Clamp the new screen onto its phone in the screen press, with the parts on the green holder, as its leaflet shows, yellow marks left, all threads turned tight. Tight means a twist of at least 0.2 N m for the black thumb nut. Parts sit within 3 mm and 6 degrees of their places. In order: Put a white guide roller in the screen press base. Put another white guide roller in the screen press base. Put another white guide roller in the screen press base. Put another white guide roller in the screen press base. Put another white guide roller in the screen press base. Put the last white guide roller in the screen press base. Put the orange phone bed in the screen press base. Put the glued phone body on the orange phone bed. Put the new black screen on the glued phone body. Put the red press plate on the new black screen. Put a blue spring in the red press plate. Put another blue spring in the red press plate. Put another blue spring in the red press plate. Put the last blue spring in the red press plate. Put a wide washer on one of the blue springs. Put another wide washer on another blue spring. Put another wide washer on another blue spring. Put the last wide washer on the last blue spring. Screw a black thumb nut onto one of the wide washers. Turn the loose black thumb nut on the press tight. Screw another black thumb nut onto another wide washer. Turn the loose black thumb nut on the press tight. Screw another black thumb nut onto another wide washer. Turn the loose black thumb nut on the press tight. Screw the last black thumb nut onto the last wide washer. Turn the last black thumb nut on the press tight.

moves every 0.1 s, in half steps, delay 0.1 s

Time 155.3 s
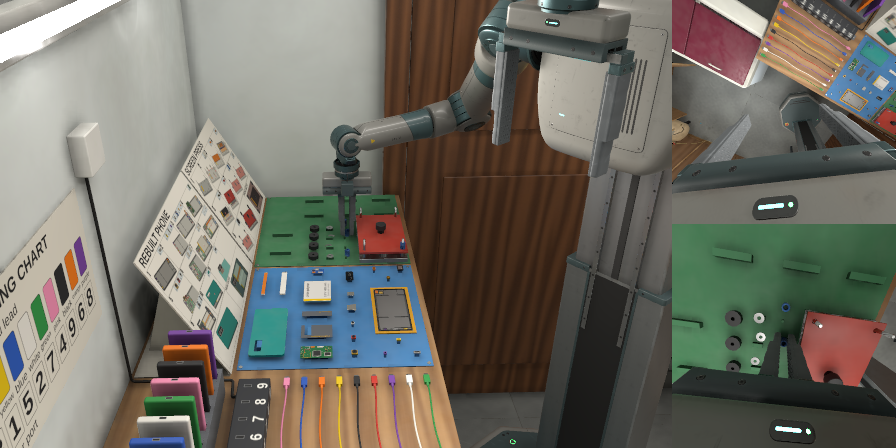C527 R501712643500600500600500502012e583631663 L559576436500600500438500579128e629524389

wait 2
R502474500
R502448500
R504414501
R511396504e506464527
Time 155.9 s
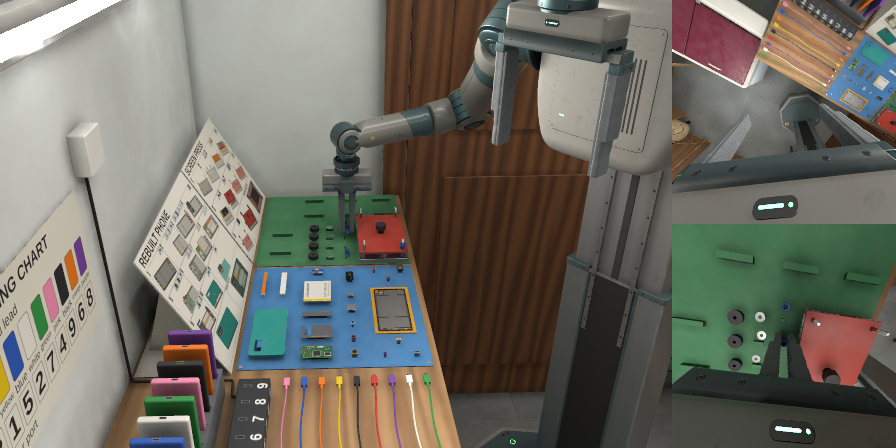C527 R501708642500600500600500501012e583630664 L559576436500600500438500579128e629524389

R536400512e531464526
R565420524e560466521
R594454536e594470516
R610480543e613478503
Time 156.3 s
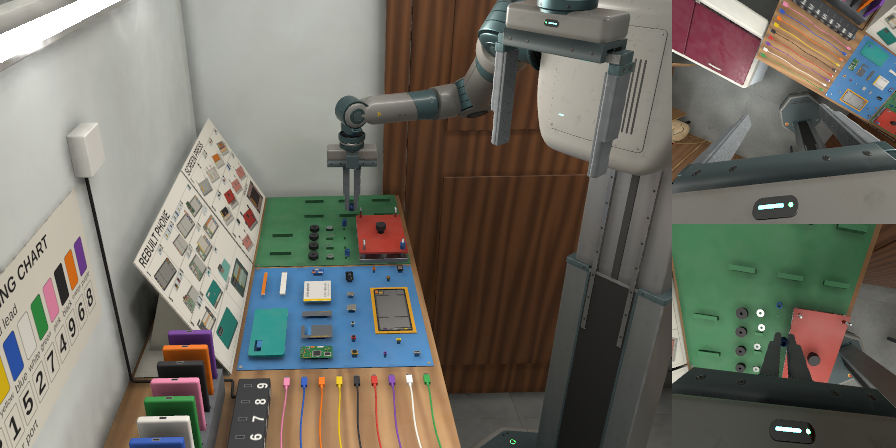C527 R506692644499600501600501502012e588623669 L559576436500600500438500579128e629524389

R615500546e624504478
R610508543e619510465
R594516536e601520457
R572522527e576524456
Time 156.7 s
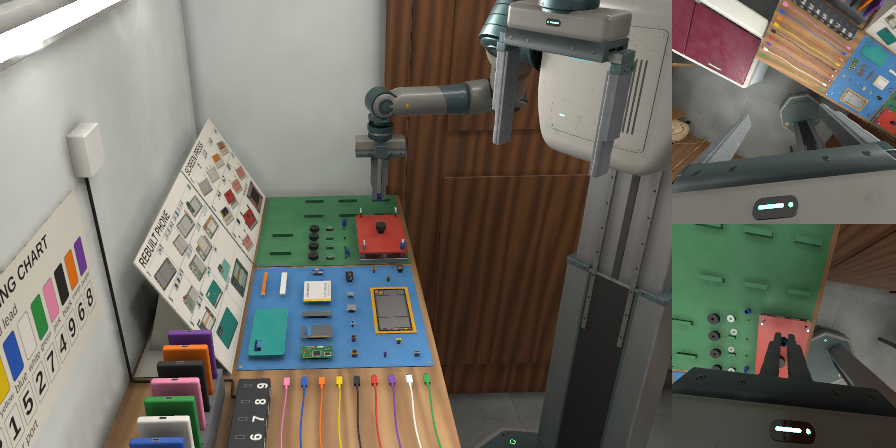C527 R528690653499600500600501502012e614622664 L560576436500600500438500579128e628524389

R545524516e547524465
R525522509e524518478
R511514504
R504508501
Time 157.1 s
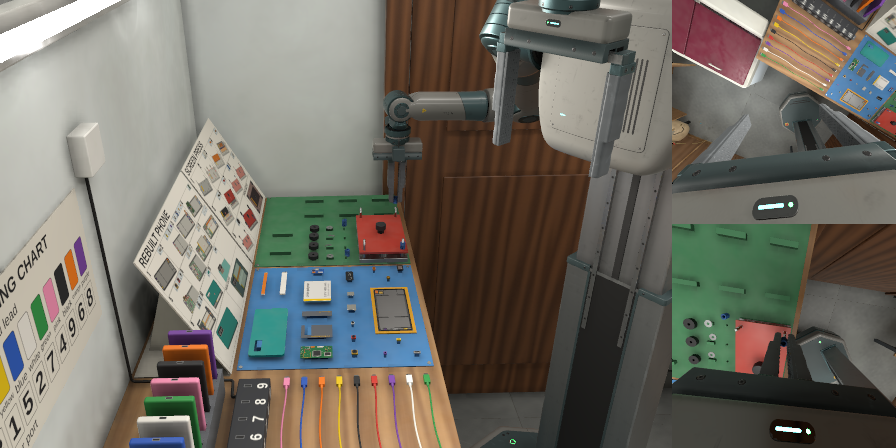C527 R535694655500600500600500502012e620625659 L559576436500600500438500579128e628524389

hold
hold
hold
R500500502
R500504502
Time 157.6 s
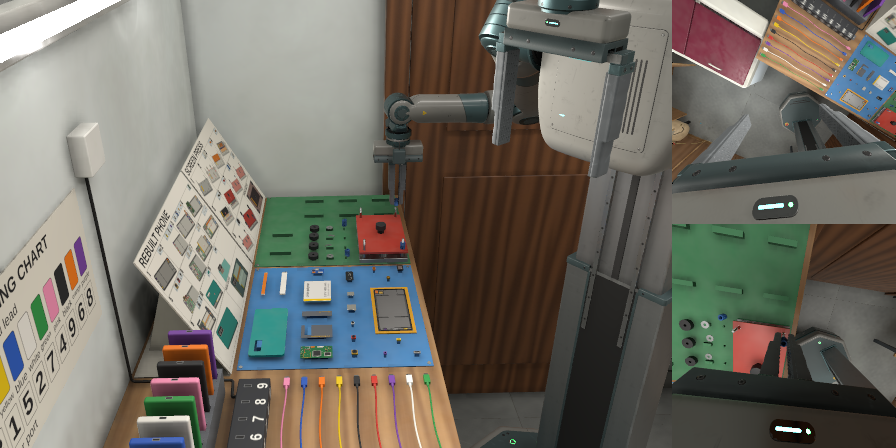C527 R535695655500600500600500502012e620626659 L559576436500600500438500579128e628524389

R500510500500500498500
R502514500499500496500
R500516500500500492500
R500518502500500490500
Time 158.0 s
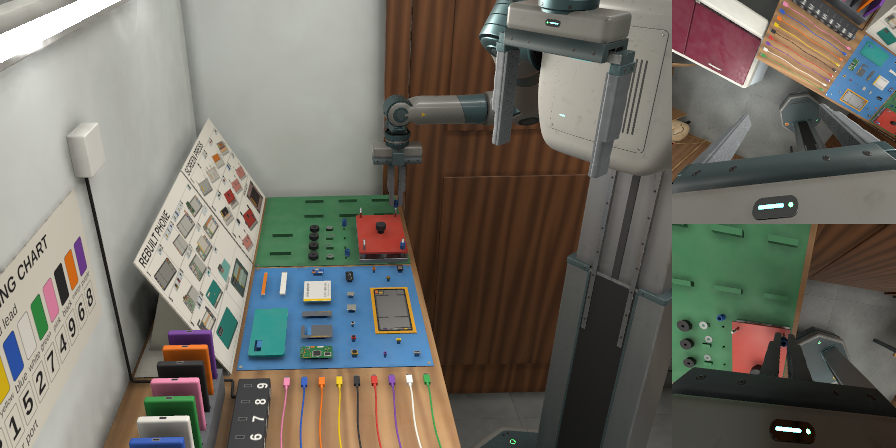C527 R535697655501600500600499502012e619626659 L559576436500600500438500579128e628524389

R500518500500500492500
R500520500
R502518500501500504500
R502518500500500508500
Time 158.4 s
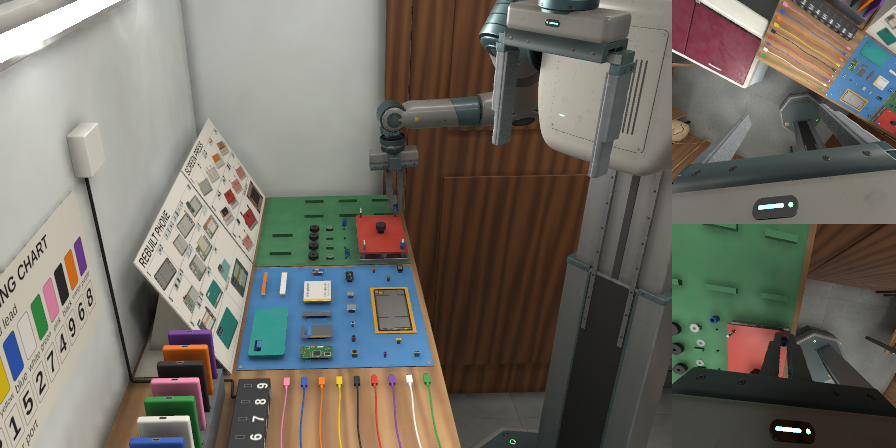C527 R535700655507600500600493502012e615627660 L559576436500600500438500579128e628524389

R502516500498500511500
R502512502500500510500
hold
hold
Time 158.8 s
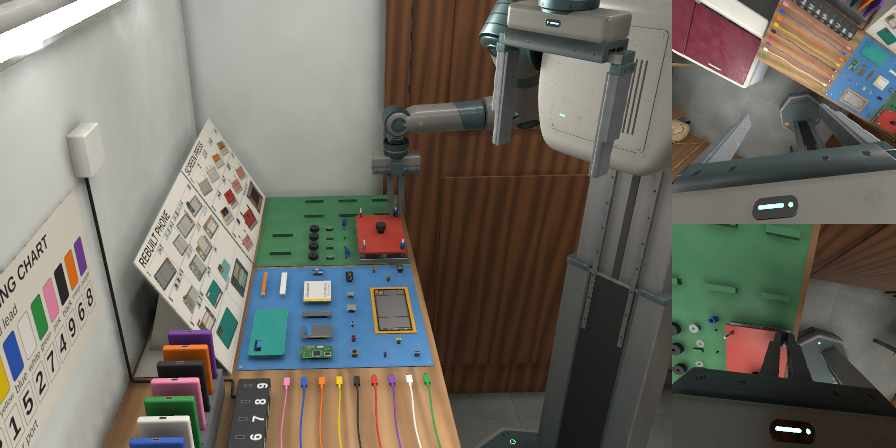C527 R535704655501600500600499502012e619628658 L559576436500600500438500579128e628524389

hold
R502500500500500500511
hold
hold
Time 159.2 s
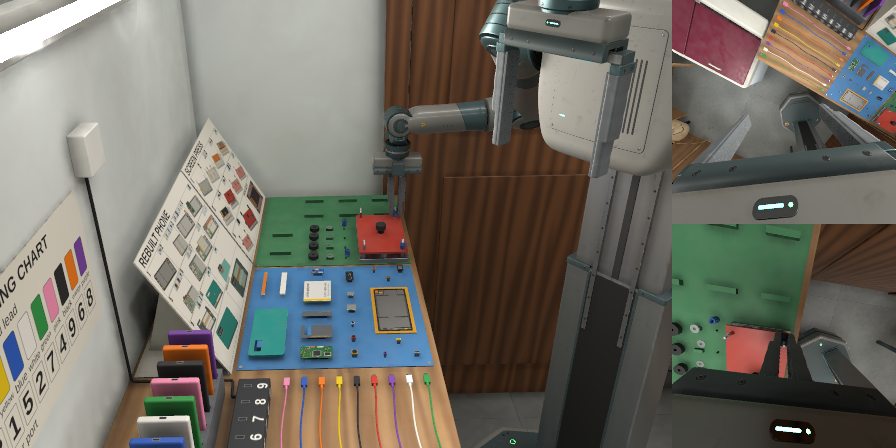C527 R535704655500600500600500502020e620628657 L559576436500600500438500579128e628524389

R502498502
R502494502
R502476502
R502454500498500500503e502488508
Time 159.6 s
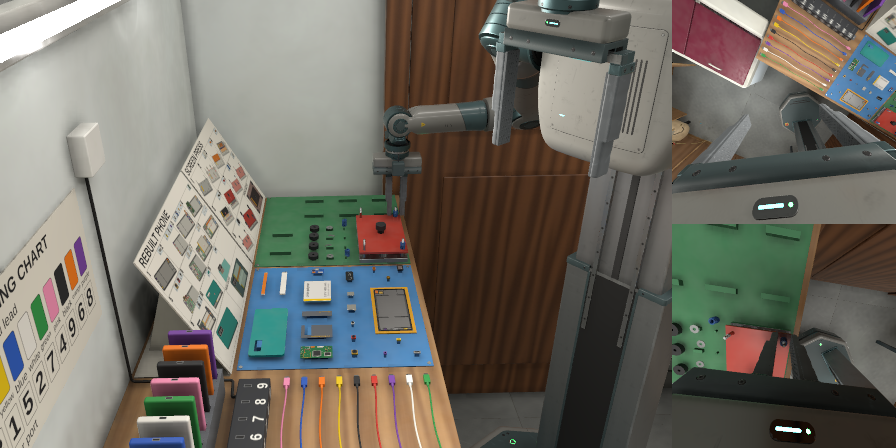C527 R535704656500600500600500502023e620628657 L559576436500600500438500579128e628524389

R500422500e500476516
R492402500e490468527
R463404500500500500500e457472538
R431422501e421484541
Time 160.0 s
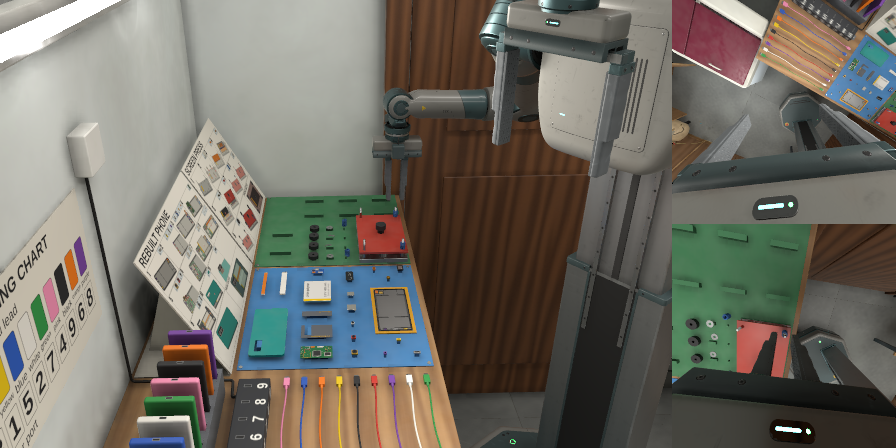C527 R534690656500600500600500502026e620625660 L559576436500600500438500579128e628524389

R402454504e393498535
R388484505e381506525
R386516505e384514512
R394540504
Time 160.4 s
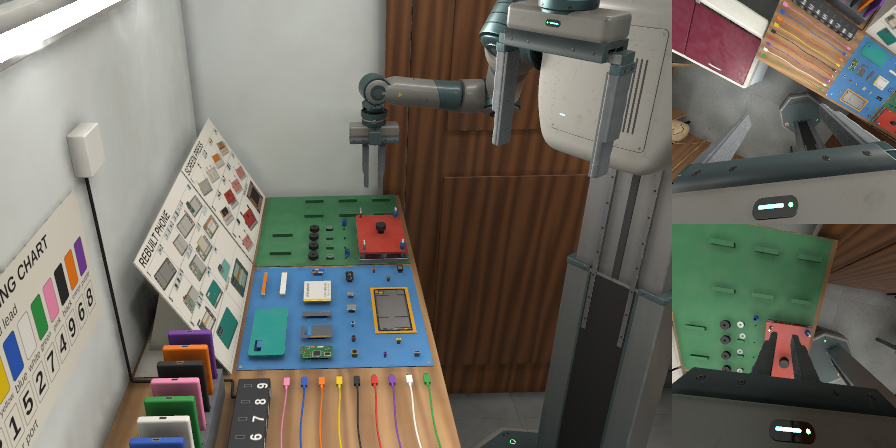C527 R517683656500600500600500501026e603623666 L559576436500600500438500579128e628524389

R413560503
R435574503
R461576501
R482570500e483528479
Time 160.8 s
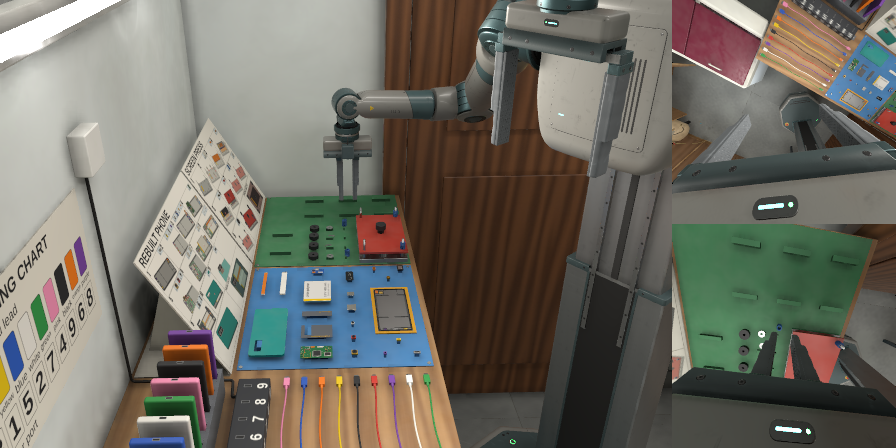C527 R501694657501600499600499501026e586626666 L559576436500600500438500579128e629524389

R496552499e496524482
R502534500e501518487
R502516500
hold
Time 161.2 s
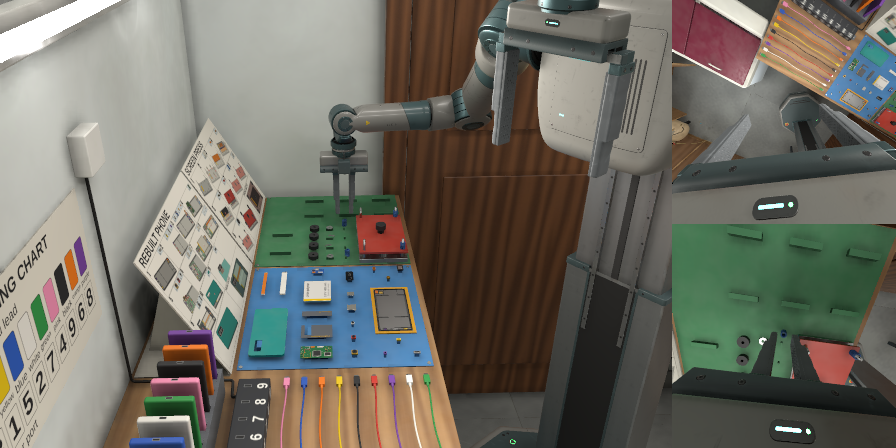C527 R499703657500600499600500501026e584630663 L559576436500600500438500579128e629524389

hold
hold
R502518500
R502538500
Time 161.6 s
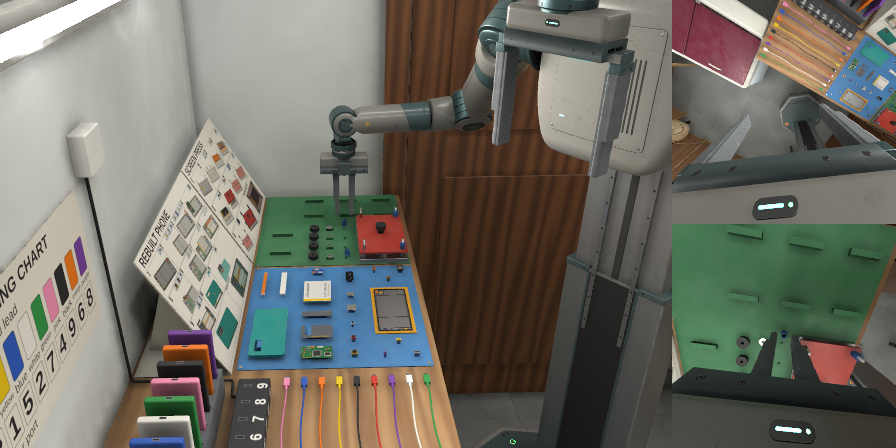C527 R499704657500600500600500501026e584631663 L559576436500600500438500579128e629524389

R504544499
R502536500
R502520500
R502508500
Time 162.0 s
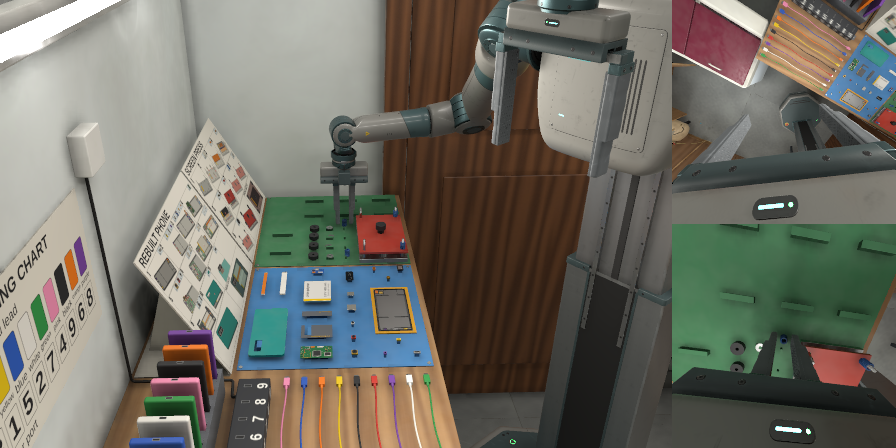C527 R499711657500600500600500501026e584633661 L559576436500600500438500579128e629524389

hold
R504498499500500502474
hold
hold
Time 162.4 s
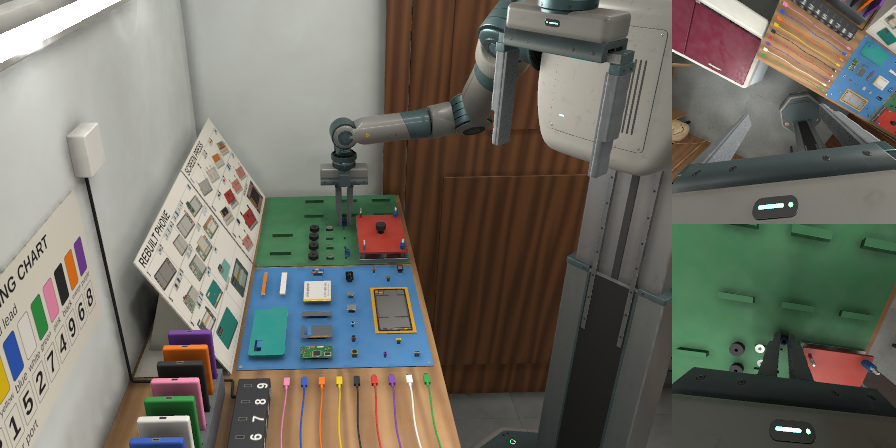C527 R499712657500600500600500501013e584633661 L559576436500600500438500579128e629524389

hold
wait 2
R502476502e498496502
R502452502e500488508
R506418499e502476518
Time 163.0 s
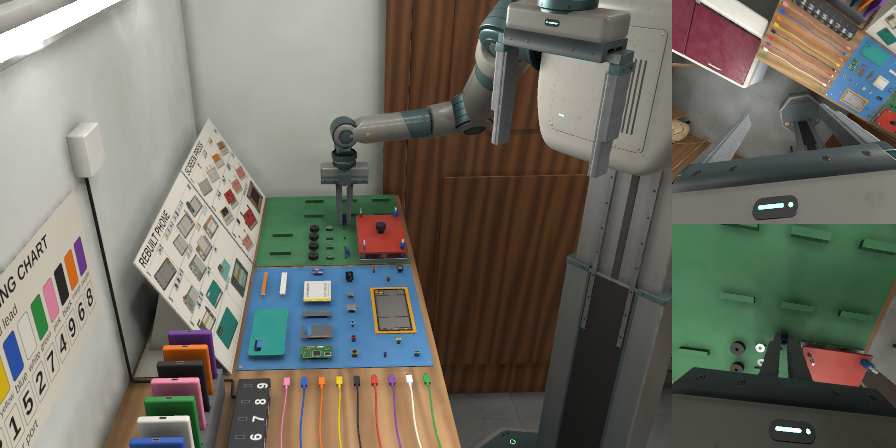C527 R499710657499600500600501501013e584633661 L559576436500600500438500579128e629524389

R516400496e508468525
R539400491e528468524
R560420486500500498500e547476518
R562462486e550490505
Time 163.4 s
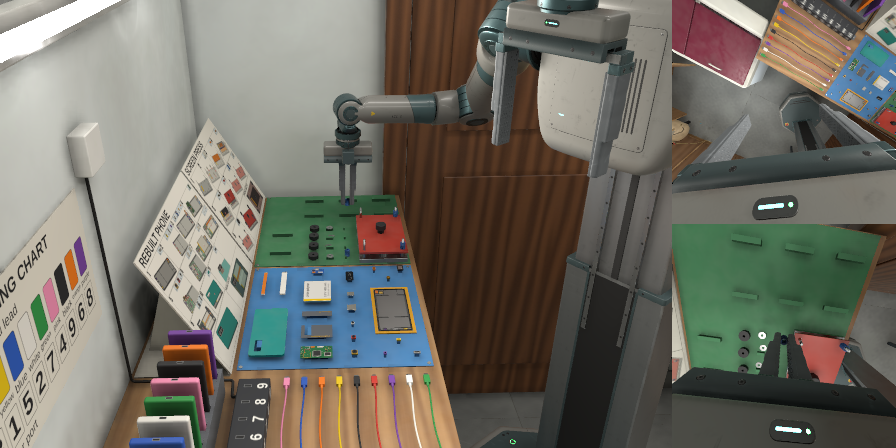C527 R504692656499600500600501502013e590627666 L559576436500600500438500579128e629524389

R551502490
R532524495
R514526497
R504516499
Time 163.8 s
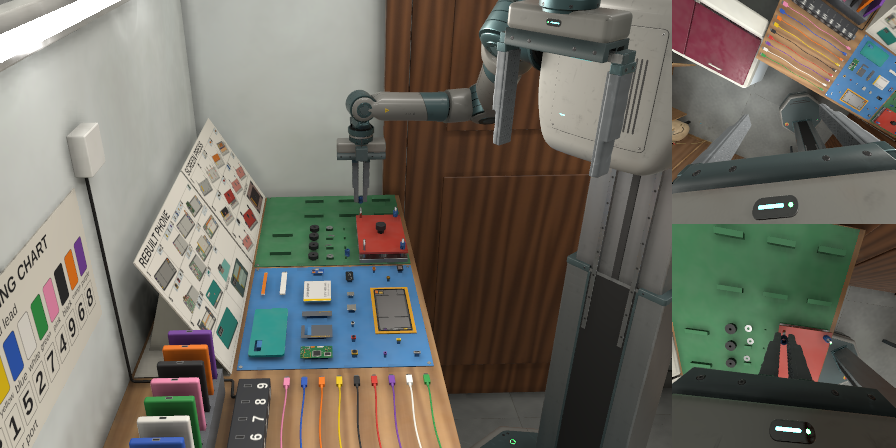C527 R511694654500600500600500501013e595627665 L559576436500600500438500579128e629524389

hold
hold
hold
R504500499
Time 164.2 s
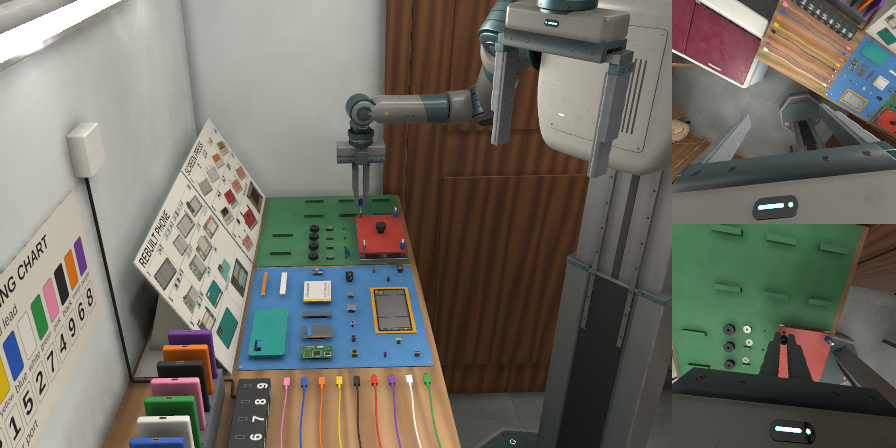C527 R511695654500600500600500501013e595628664 L559576436500600500438500579128e628524389

R504504499
R502510500502500498500
R502514500501500496500
R500516500500500492500
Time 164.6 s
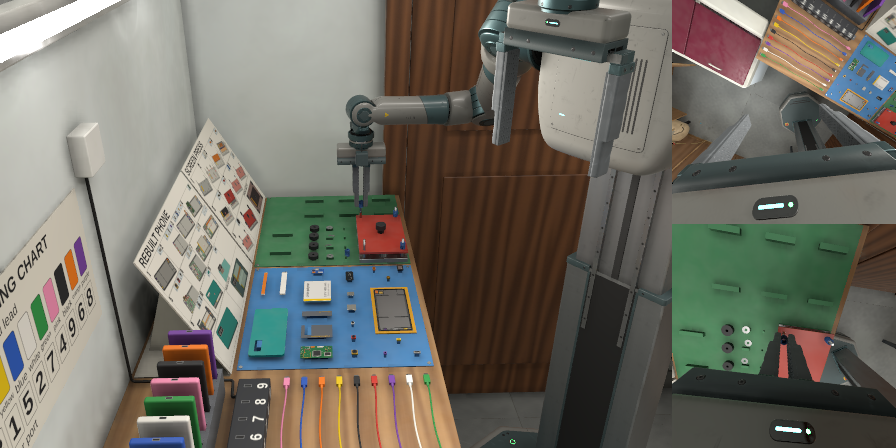C527 R511697654501600500600499501013e595628664 L559576436500600500438500579128e628524389

R500518500500500490500
R500518500
R502518498
R504518499501500504500
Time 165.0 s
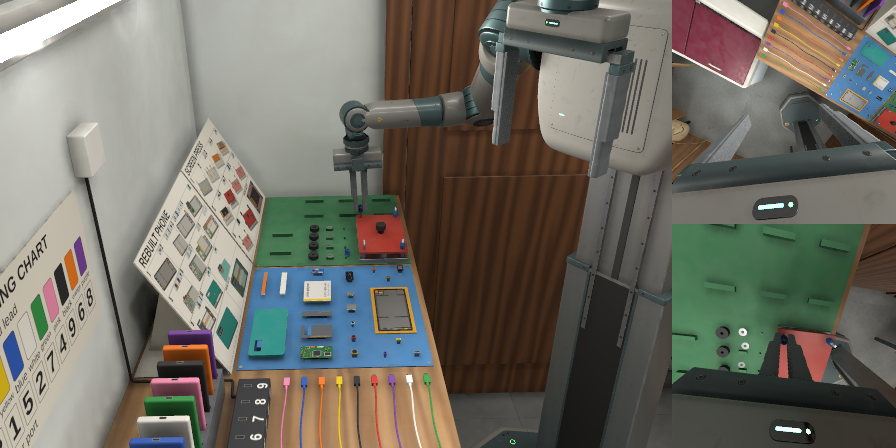C527 R511700654506600500600494501013e591628664 L559576436500600500438500579128e628524389

R504516499500500508500
R504514501500500510500
R502510502500500510500e522514487
R502506500
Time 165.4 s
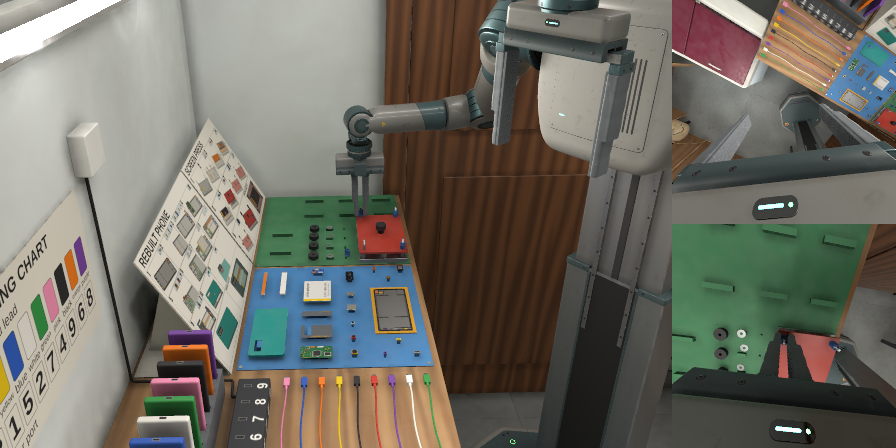C527 R511703654502600500600498501013e594630663 L559576436500600500438500579128e628524389

hold
hold
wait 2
R504498501500500500511
hold
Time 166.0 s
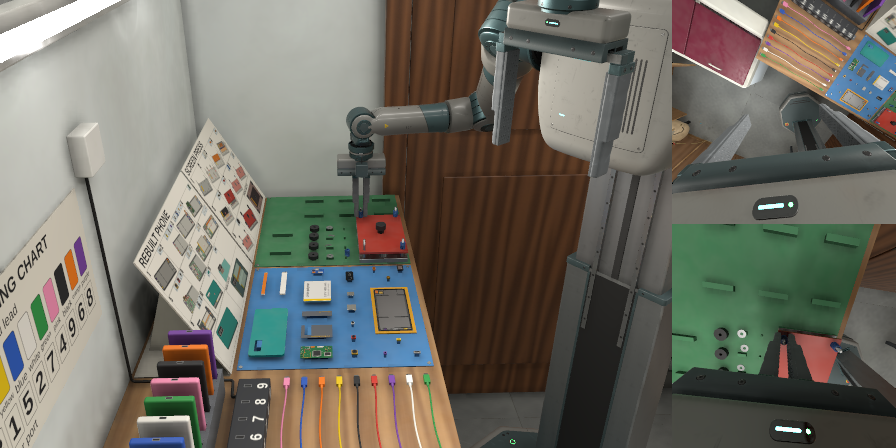C527 R511704654500600500600500501013e596631662 L559576436500600500438500579128e628524389

hold
R502498500
R502496500
R502478500
R502454500
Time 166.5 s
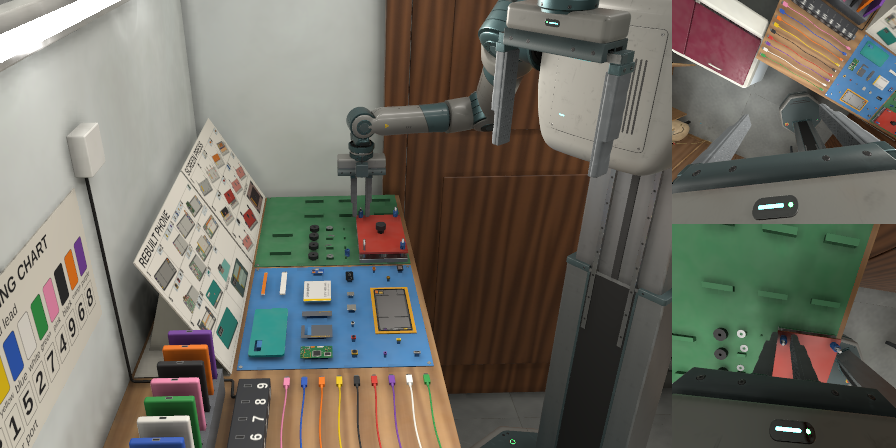C527 R511704654500600500600500501024e596631662 L559576436500600500438500579128e628524389

R501424496500500500503
R498408484e488476519
R491422453e475492508
R483450418e457514493
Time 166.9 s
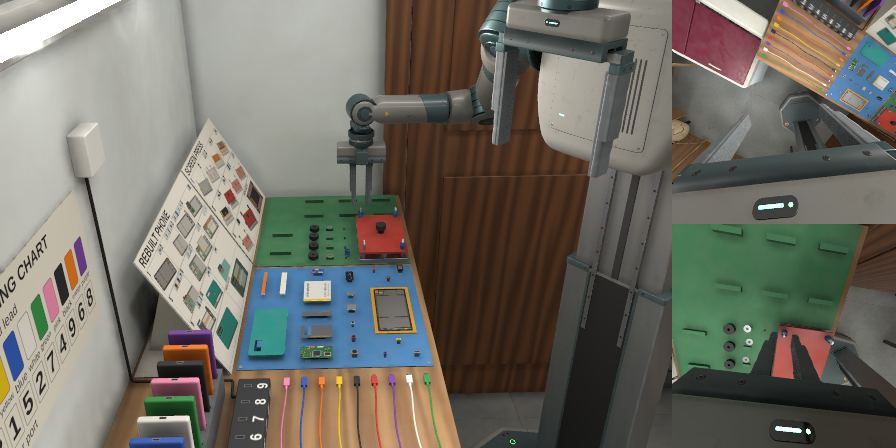C527 R511693653500600500600500501027e595627665 L559576436500600500438500579128e628524389

R476480393e440510497
R474498387e433502501
R474512387e430504498
R475524391498500500500e425500496
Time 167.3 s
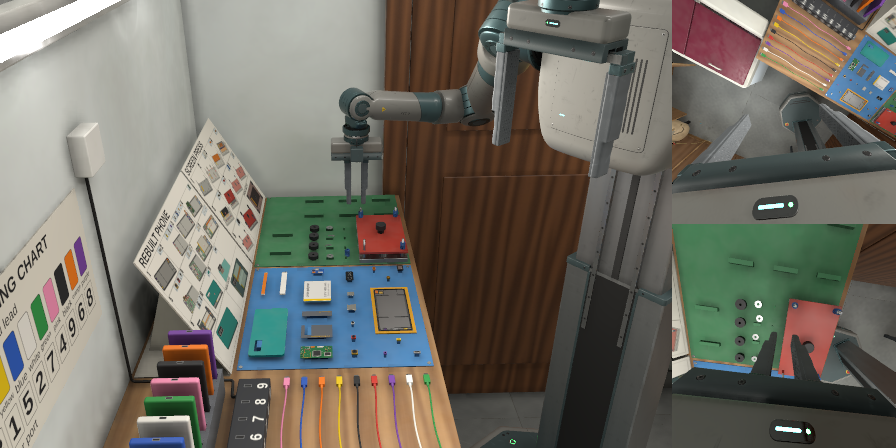C527 R506687637500600501600500501027e586628665 L559576436500600500438500579128e628524389

R479540400e432508489
R483552416
R488560439
R494558463
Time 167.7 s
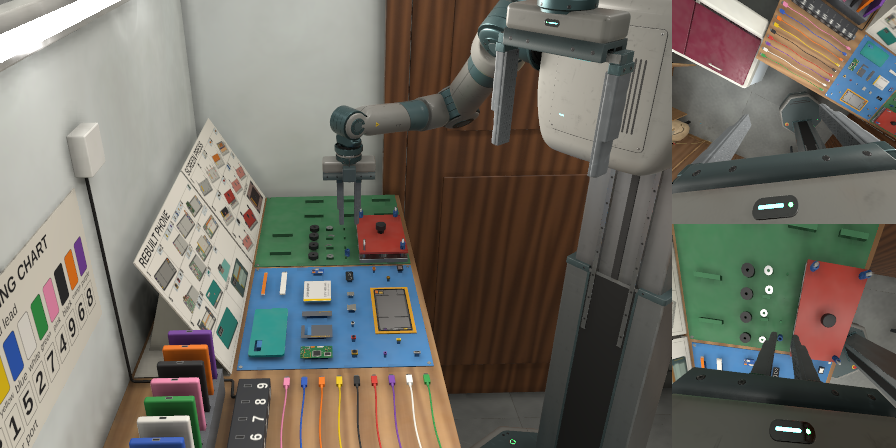C527 R501695617500600501600500501027e573631662 L559576436500600500438500579128e629524389

R500546484
R503530495
R504516499
hold
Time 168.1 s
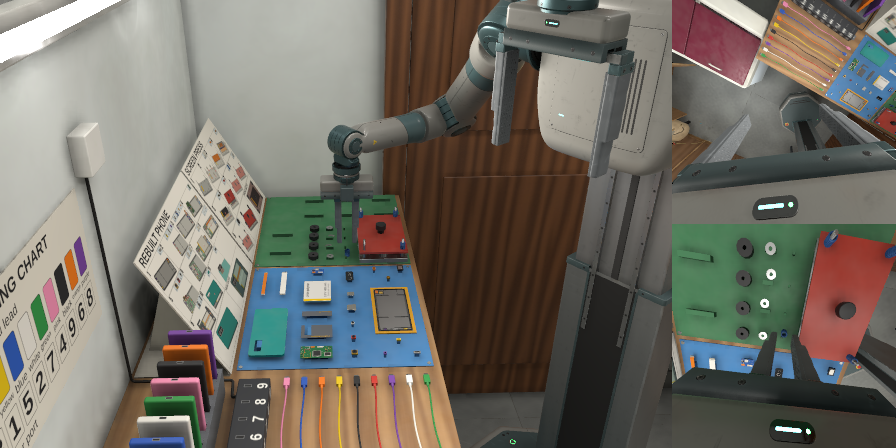C527 R501703614500600500600500501027e572634660 L559576436500600500438500579128e629524389

hold
hold
R502514500
R502532500e503516487
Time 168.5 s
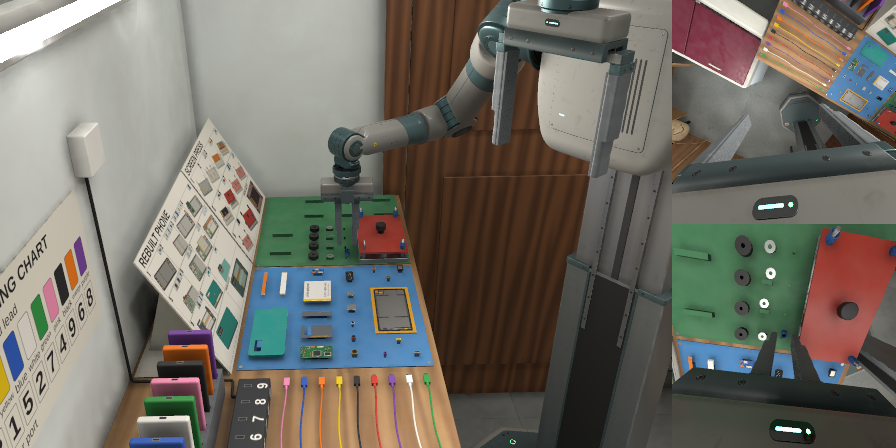C527 R500704614500600500600500501027e573634660 L559576436500600500438500579128e629524389

R502538500
R502530500
R502516500
hold
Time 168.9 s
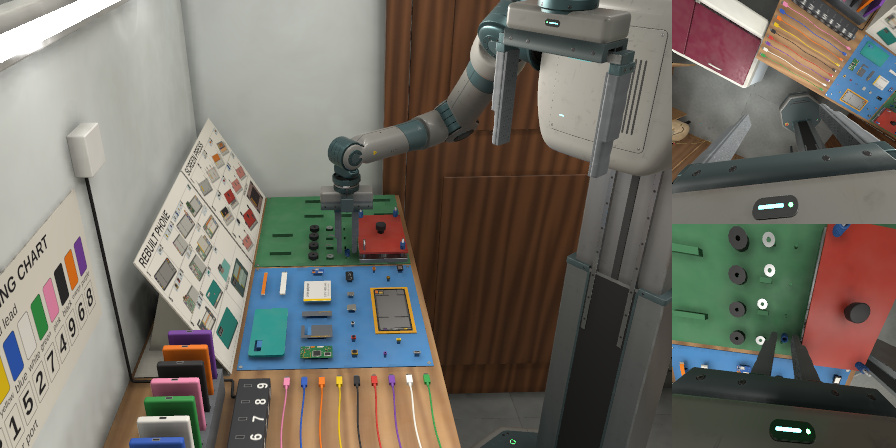C527 R500710614500600500600500501027e573636658 L559576436500600500438500579128e629524389

hold
R502498500500500500474
hold
hold
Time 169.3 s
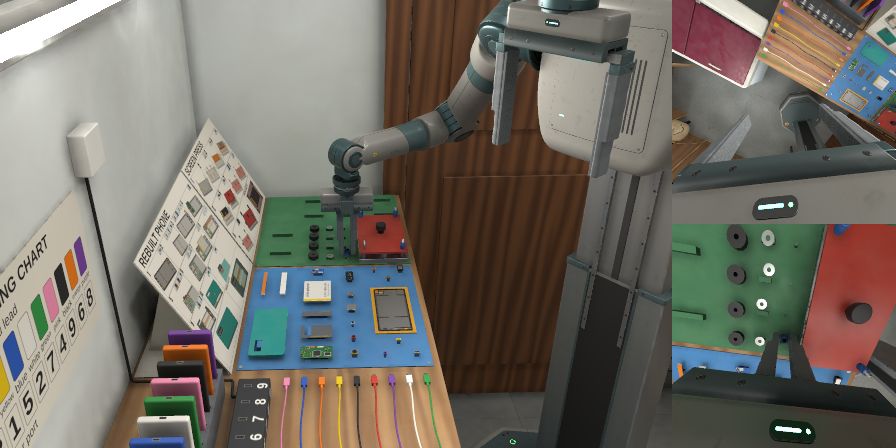C527 R500711614500600500600500501013e573636657 L559576436500600500438500579128e629524389

hold
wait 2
R504476501
R506452501
R511420495e496478517
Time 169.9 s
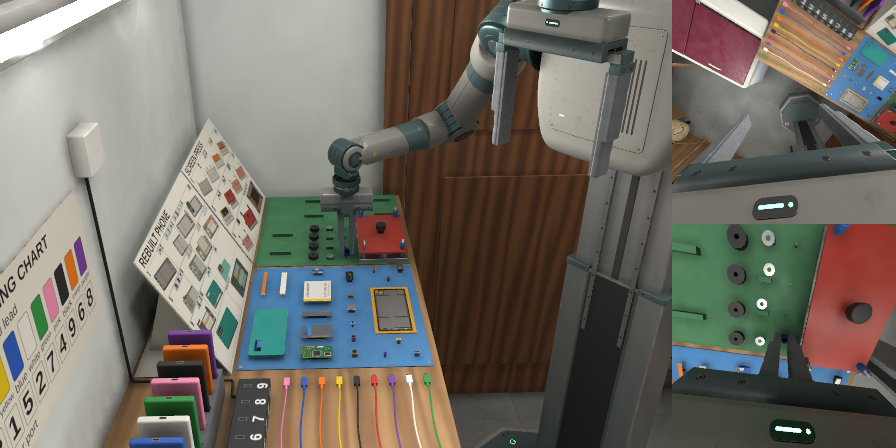C527 R500710614500600500600500501013e573636658 L559576436500600500438500579128e629524389

R522400489e496478517
R539398481e495462530
R553416473e494454536
R553460473e501470524
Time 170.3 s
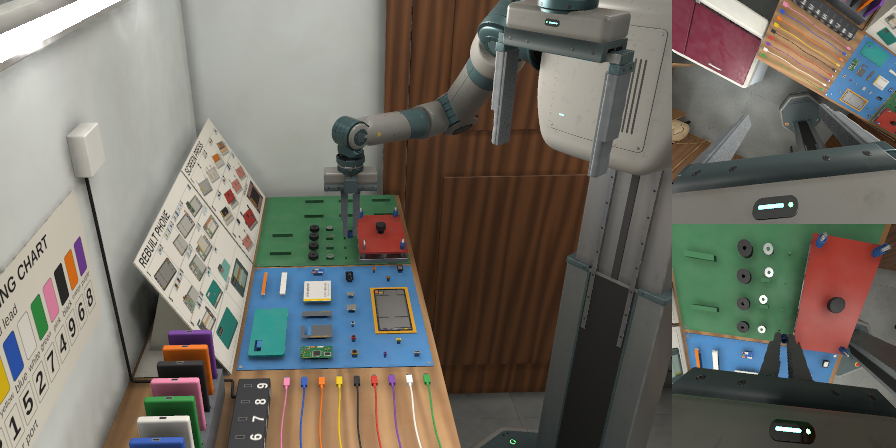C527 R504694612499600500600501501013e573631662 L559576436500600500438500579128e629524389

R542504478
R526528488
R511526493
R506516499
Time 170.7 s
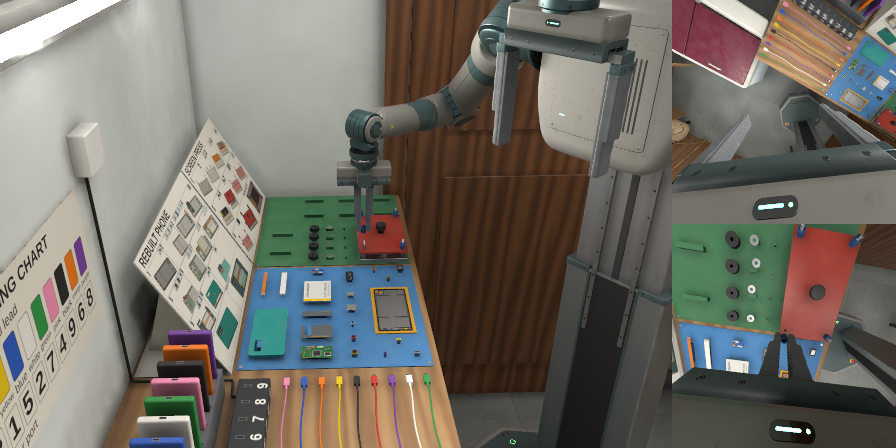C527 R511692608500600500600500501013e575628664 L559576436500600500438500579128e629524389

R502506500
hold
hold
R502500500
R502504500
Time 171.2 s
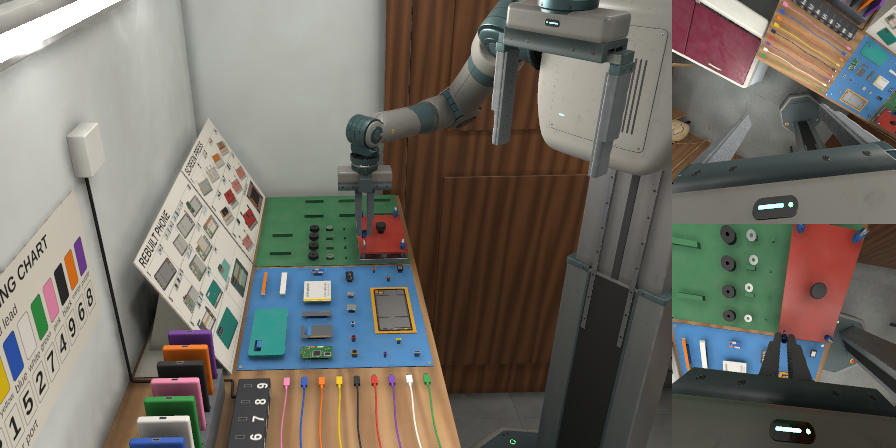C527 R511694608500600500600500501013e575629664 L559576436500600500438500579128e629524389

R502510502500500498500
R502514502499500496500
R502516500500500492500
R500518500500500490500
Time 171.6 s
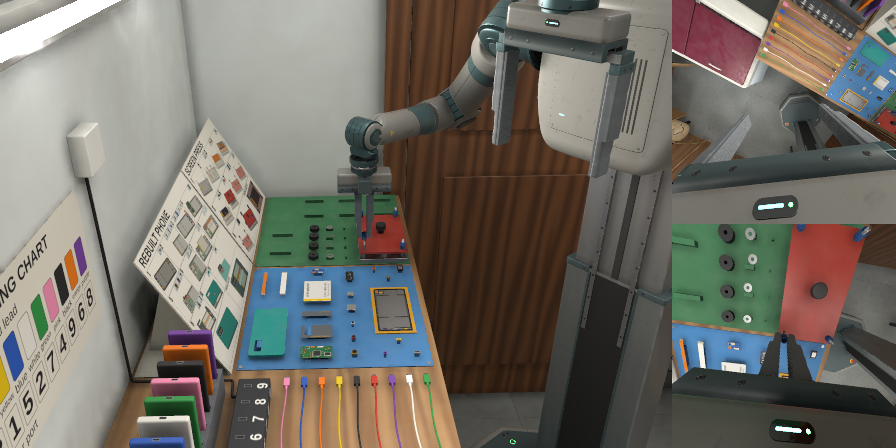C527 R511696608501600500600499501013e575629664 L559576436500600500438500579128e629524389

R500518500
R500518500
R502518500501500504500
R502518502500500508500
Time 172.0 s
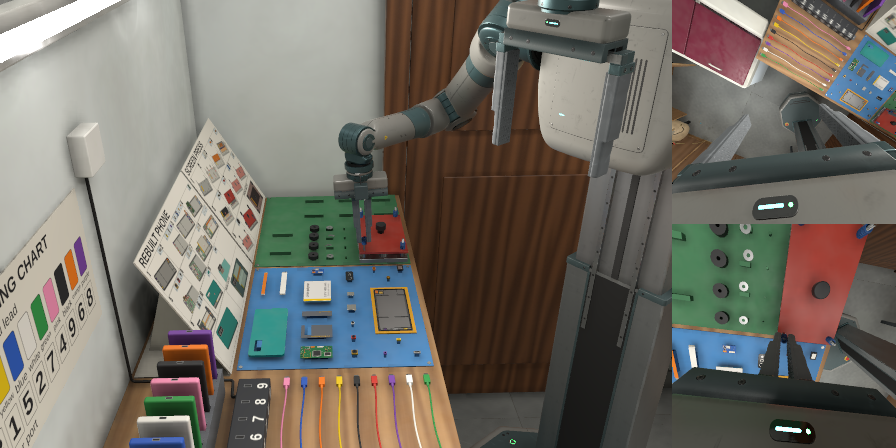C527 R511699608506600500600494501013e572630663 L559576436500600500438500579128e629524389

R502516502500500510500
R502512502500500510500
hold
hold
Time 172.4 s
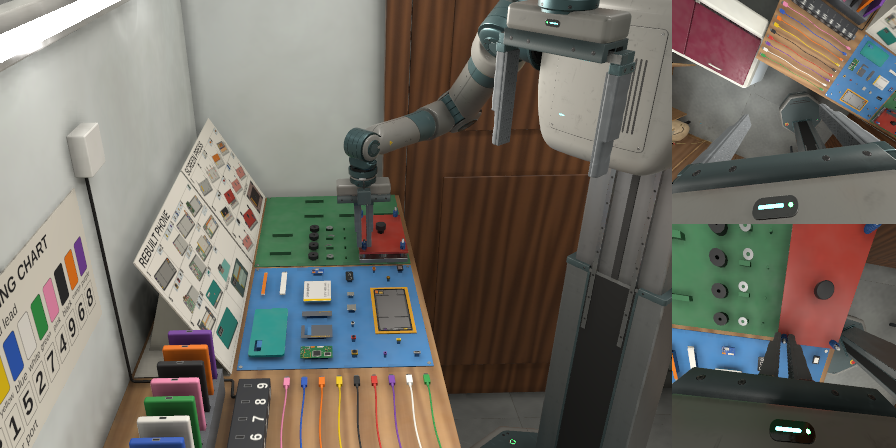C527 R511702608501600500600499501013e576631662 L559576436500600500438500579128e629524389

hold
R502498500500500500511
hold
hold
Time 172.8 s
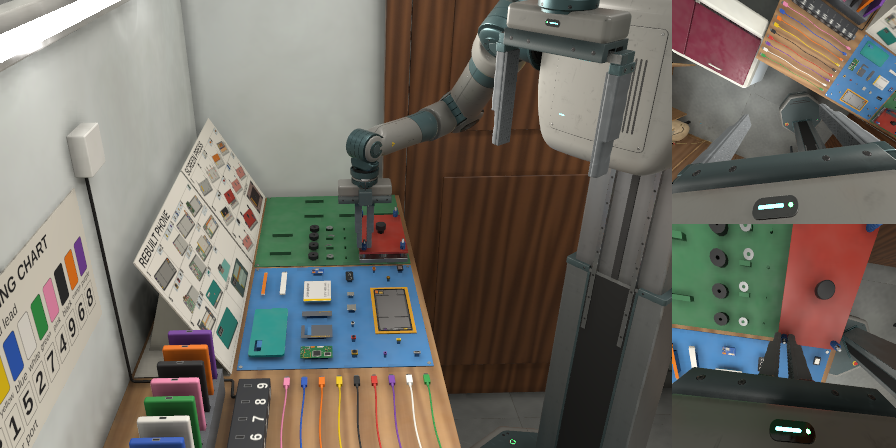C527 R511703608500600500600500501013e577631662 L559576436500600500438500579128e629524389

R504498501
R504494501
R504476501
R502450500500500500504e492490508
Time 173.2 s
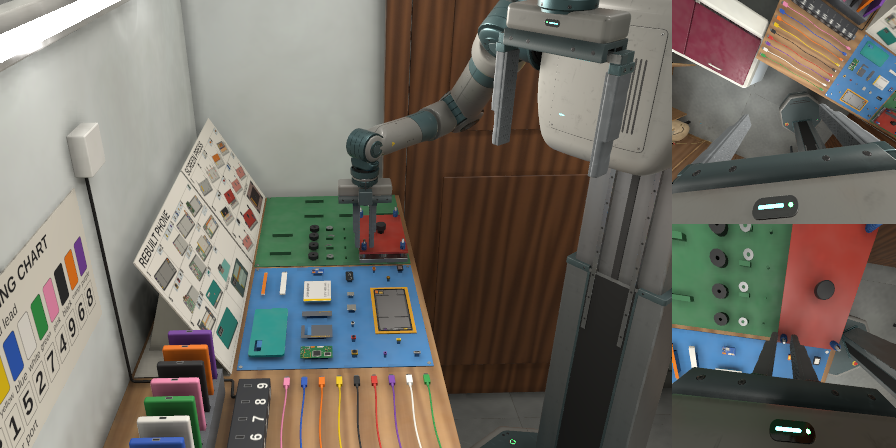C527 R511702608500600500600500501024e577631662 L559576436500600500438500579128e629524389

R498418502e481478517
R490398510e474470520
R463416535e466464522
R436452560500500500500e463466519
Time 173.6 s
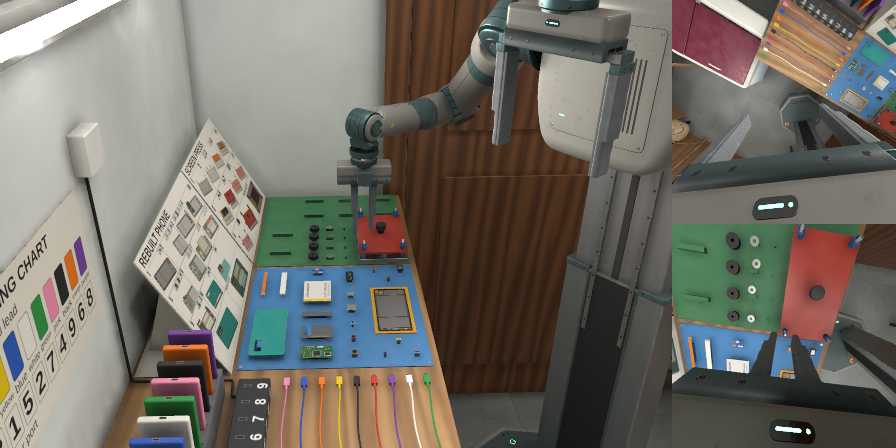C527 R509686610499600500600501501028e573626666 L559576436500600500438500579128e629524389

R417500576e464476512
R415534577e466486504
R423560569e470500495
R439574557
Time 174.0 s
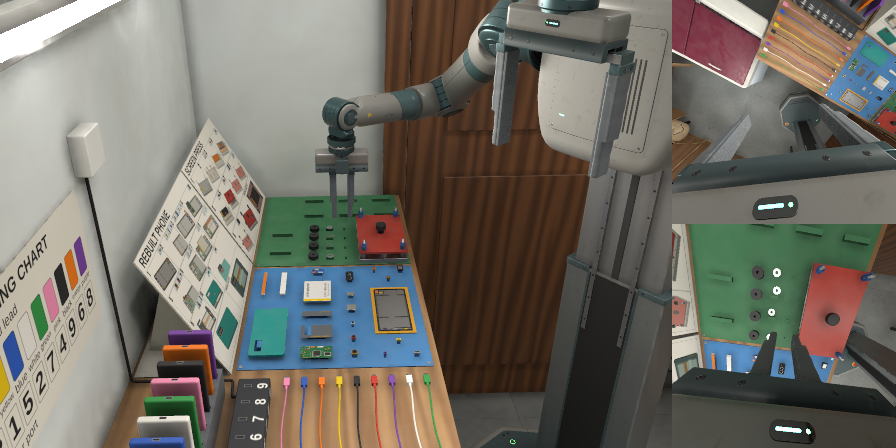C527 R496689622500600500600500501028e569623668 L559576436500600500438500579128e629524389

R459578538
R479570523
R492554510
R501536504
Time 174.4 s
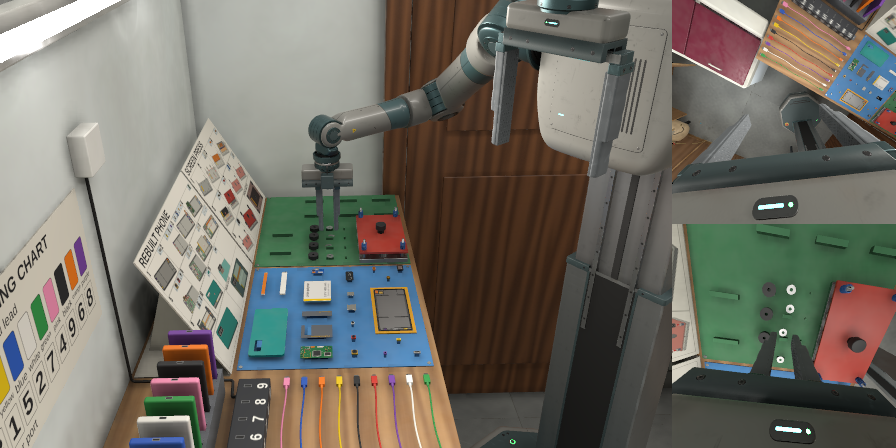C527 R489702629501600500600499501028e565625665 L559576436500600500438500579128e629524389

hold
R502506500
hold
hold
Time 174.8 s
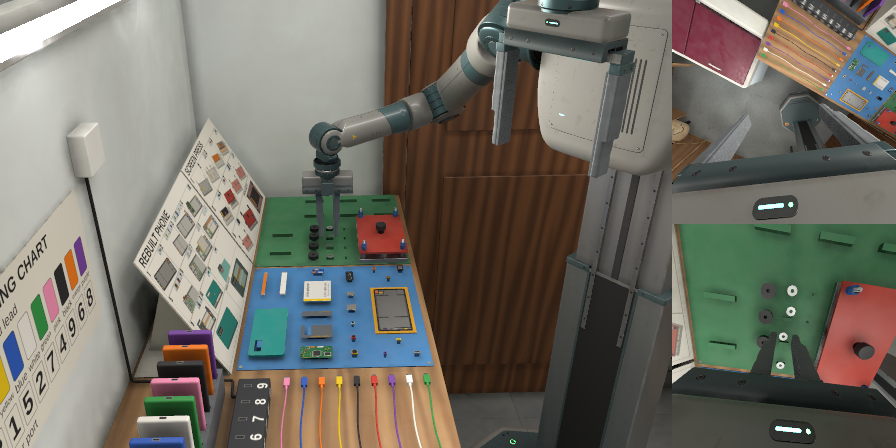C527 R488706629500600500600500501028e565626665 L559576436500600500438500579128e629524389

hold
R502514498
R502532498
R502540498e500522484
R504534499
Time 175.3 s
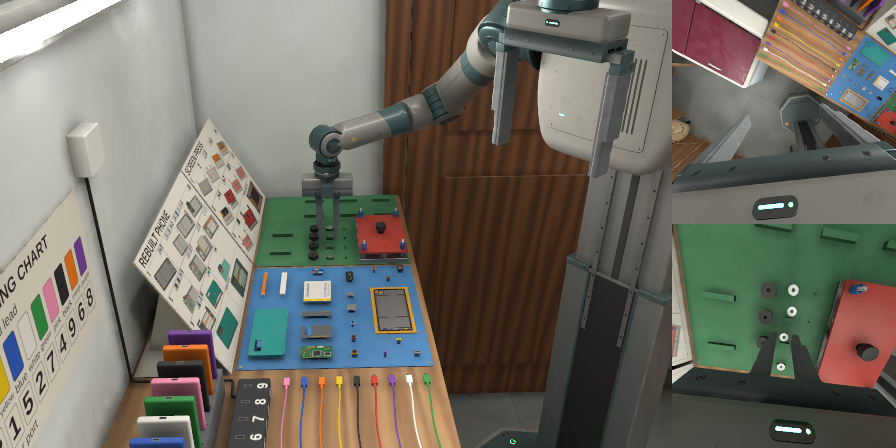C527 R488708629500600500600500501028e565627664 L559576436500600500438500579128e629524389

R502522500
R502512502
hold
hold
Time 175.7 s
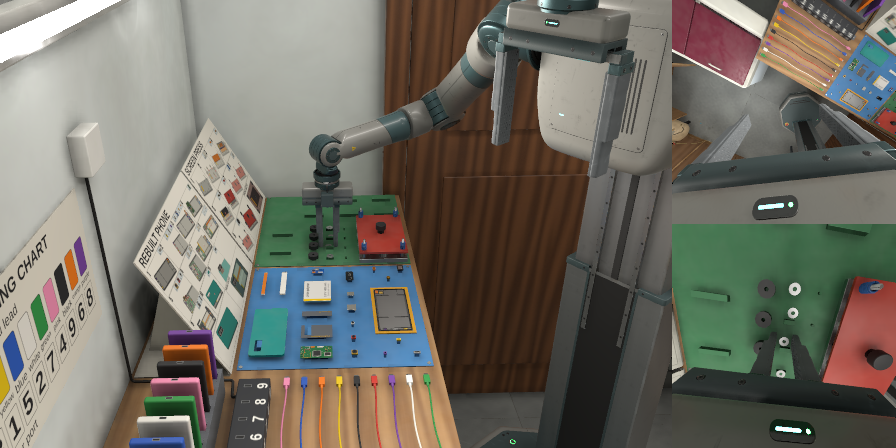C527 R488714629500600500600500501028e565630662 L559576436500600500438500579128e629524389

R502500500500500500473
hold
hold
hold
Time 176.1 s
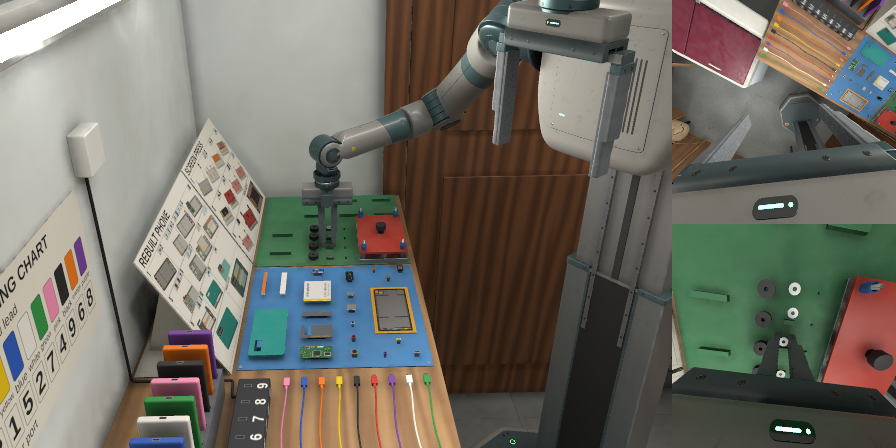C527 R488714629500600500600500501016e565630662 L559576436500600500438500579128e629524389

hold
R504500501
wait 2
R504478499
R504452499
R508416498e501472522
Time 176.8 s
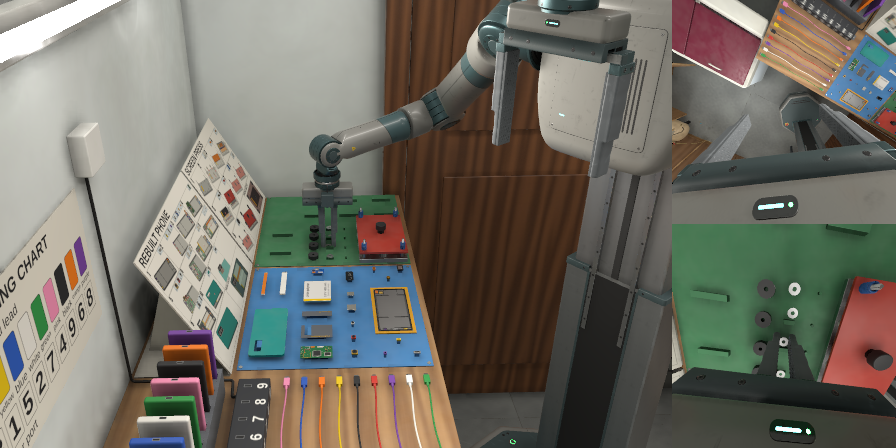C527 R488713629500600500600500501016e565629662 L559576436500600500438500579128e629524389

R519398494e506468525
R551410482e528476522
R581436469
R606466460
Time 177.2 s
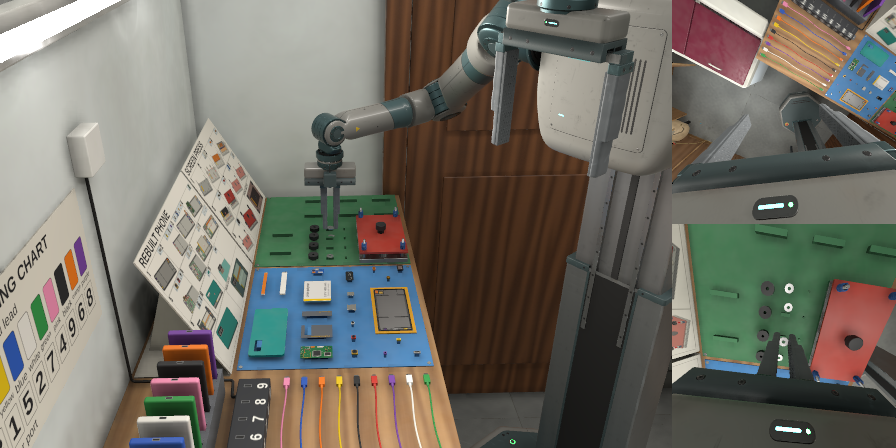C527 R491698628499600500600501501016e568624666 L559576436500600500438500579128e629524389

R615486457
R619496454e582510500
R619500454e585512495
R617500455e582512492
